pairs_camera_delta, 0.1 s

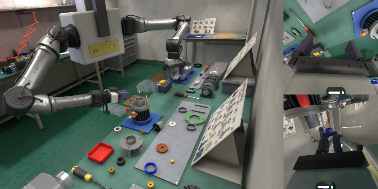R -101 0 1037, 76 -12 64, -64 -30 71, 16. L 192 -121 1100, 8 89 45, -92 24 -30, 94. Base. Camera 637, -8 -89 -45

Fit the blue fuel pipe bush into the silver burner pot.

R: position x=+17 y=-28 z=+5 rotation rx=-0.6 ry=-6.3 rz=-3.2 grip=-16 | L: position x=+0 y=+0 z=+0 | base forward=+0 left=+0 turn_left=+0.0
